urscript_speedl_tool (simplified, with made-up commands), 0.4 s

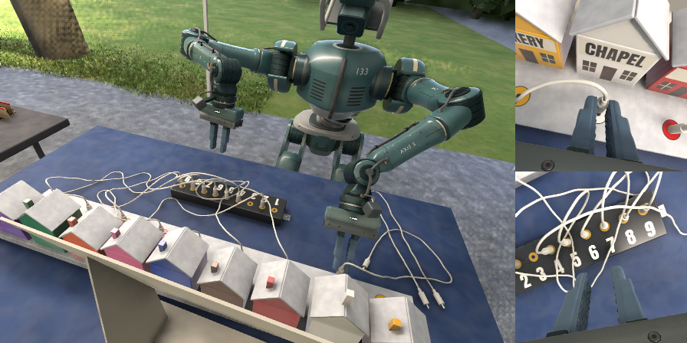R -85 426 653, -11 98 -18, -89 -1 45, 24. L 219 508 333, -18 73 -65, -96 0 27, 11. Base. Camera 597, 4 62 79, 100 -7 0

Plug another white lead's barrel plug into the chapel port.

right: speedl(in_tool([0.000, 0.000, 0.000, 0.00, 0.00, 0.00]), a=5)
right: rq_move(200)
left: speedl(in_tool([-0.013, 0.002, 0.016, 0.00, 0.01, 0.01]), a=5)
left: rq_move(255)
set_base([0.000, 0.000, 0.000])
